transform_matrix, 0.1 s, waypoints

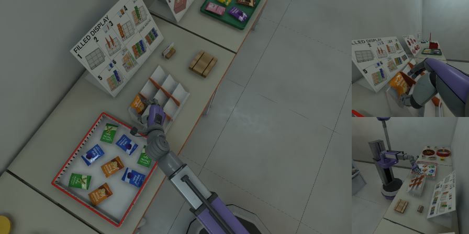R 823 -15 154, 69 17 -71, 41 -89 19, 50, tips 15 15 122, 24 80 123, 6 80 123, -9 32 78, -18 32 70. Base. Camera 446 114 1097, 27 -21 -94, -60 -80 1
matrix: 0.596 0.413 0.688 0.823 0.423 -0.891 0.167 -0.015 0.682 0.192 -0.706 0.154; gripper: 0.050; thumb: 0.015 0.015 0.122; index: 0.024 0.080 0.123; middle: 0.006 0.080 0.123; ring: -0.009 0.032 0.078; little: -0.018 0.032 0.070
base: 0.000 0.000 0.000

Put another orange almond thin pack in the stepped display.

matrix: 0.604 0.652 0.459 0.769 0.700 -0.709 0.086 0.084 0.381 0.269 -0.885 0.156; gripper: 0.067; thumb: 0.015 0.007 0.122; index: 0.024 0.089 0.123; middle: 0.006 0.089 0.123; ring: -0.009 0.031 0.078; little: -0.017 0.032 0.070
base: 0.000 0.001 0.000
